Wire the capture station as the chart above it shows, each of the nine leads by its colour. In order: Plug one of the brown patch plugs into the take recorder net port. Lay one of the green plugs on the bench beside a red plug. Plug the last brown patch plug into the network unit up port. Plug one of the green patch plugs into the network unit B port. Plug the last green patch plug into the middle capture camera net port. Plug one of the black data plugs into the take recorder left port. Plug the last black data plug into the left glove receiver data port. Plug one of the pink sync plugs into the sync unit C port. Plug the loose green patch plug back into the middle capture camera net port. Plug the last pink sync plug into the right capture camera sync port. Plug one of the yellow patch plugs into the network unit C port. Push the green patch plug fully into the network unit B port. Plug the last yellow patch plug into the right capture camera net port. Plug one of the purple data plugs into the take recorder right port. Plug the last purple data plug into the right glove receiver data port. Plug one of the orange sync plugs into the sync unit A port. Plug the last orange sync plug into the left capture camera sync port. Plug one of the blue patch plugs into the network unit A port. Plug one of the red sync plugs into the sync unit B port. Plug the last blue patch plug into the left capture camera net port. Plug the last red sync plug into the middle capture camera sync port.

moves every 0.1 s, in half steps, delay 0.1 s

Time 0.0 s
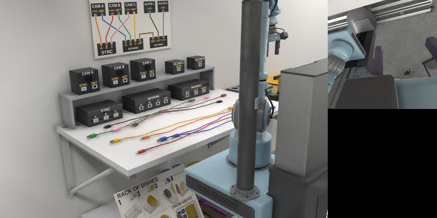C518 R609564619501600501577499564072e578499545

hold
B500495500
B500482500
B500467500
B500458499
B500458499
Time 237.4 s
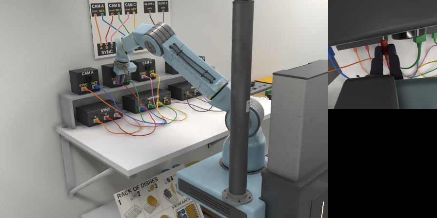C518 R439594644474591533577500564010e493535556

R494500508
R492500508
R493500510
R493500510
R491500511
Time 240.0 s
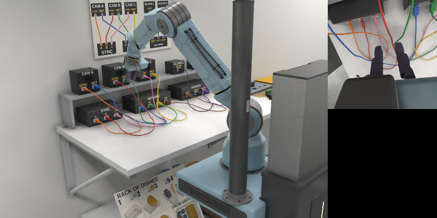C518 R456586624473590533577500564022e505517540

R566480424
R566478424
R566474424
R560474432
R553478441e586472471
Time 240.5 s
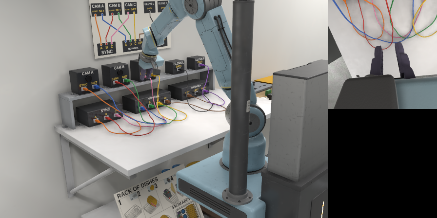C518 R474580603473590533577500564022e527503525

R539484456
R524490469
R511494485
hold
hold
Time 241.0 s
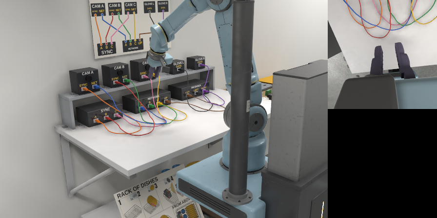C518 R481577594473591532576500564022e545498521

hold
hold
hold
hold
hold
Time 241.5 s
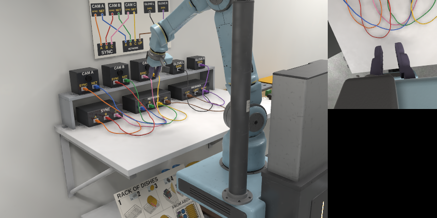C518 R481577594473591532576500564022e545498521

hold
hold
hold
hold
hold
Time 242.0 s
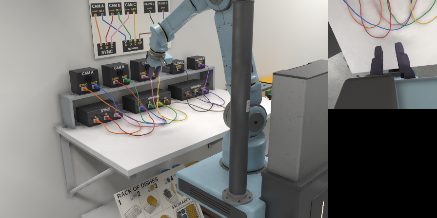C518 R481577594473591532576500564022e545498521

done
